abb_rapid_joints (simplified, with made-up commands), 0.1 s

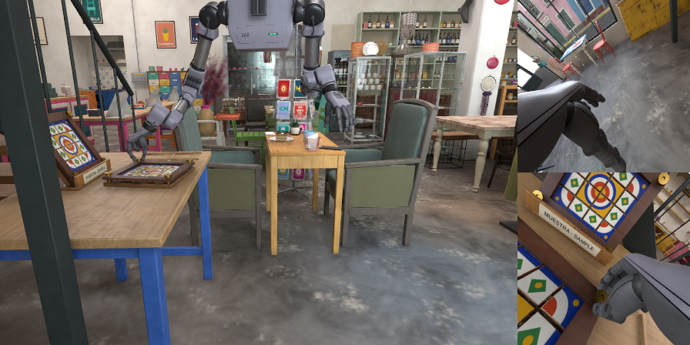R joints -23 24 89 -17 -65 97, 269 -524 834, 1 0 -100, 18 -98 0, 20, tips 15 28 125, 22 63 126, 5 62 125, -12 42 56, -28 39 52. L joints -33 -1 133 -19 -67 32, 280 320 983, 0 0 -100, -86 -50 0, 96, tips 15 12 123, 26 -105 124, 5 -106 125, -16 -106 122, -40 -102 103. Torso joints 619. Base. Camera 1601 232 1162, -95 -15 -27, -16 99 -1
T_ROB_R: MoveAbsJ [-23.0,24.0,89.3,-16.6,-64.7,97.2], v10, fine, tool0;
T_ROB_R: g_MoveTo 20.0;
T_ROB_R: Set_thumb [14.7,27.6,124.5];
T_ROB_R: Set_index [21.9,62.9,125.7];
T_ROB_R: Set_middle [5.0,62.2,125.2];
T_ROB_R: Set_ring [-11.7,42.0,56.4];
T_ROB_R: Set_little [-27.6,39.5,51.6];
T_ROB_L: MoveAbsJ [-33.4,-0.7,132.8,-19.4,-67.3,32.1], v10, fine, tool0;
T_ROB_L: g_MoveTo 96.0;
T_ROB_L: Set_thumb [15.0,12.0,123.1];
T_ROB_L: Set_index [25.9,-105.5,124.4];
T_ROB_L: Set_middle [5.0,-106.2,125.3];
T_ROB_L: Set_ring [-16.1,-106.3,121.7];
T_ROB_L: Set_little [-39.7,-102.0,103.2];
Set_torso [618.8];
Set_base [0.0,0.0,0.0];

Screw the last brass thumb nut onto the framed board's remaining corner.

T_ROB_R: MoveAbsJ [-14.0,20.9,84.3,-14.6,-83.2,113.1], v400, fine, tool0;
T_ROB_R: g_MoveTo 5.0;
T_ROB_R: Set_thumb [15.8,40.1,120.7];
T_ROB_R: Set_index [20.8,54.4,123.2];
T_ROB_R: Set_middle [5.0,54.6,122.1];
T_ROB_R: Set_ring [-11.5,41.2,56.9];
T_ROB_R: Set_little [-27.4,39.6,51.6];
T_ROB_L: MoveAbsJ [-33.4,-0.5,132.8,-19.3,-67.4,32.2], v10, fine, tool0;
T_ROB_L: Set_index [25.9,-105.4,124.4];
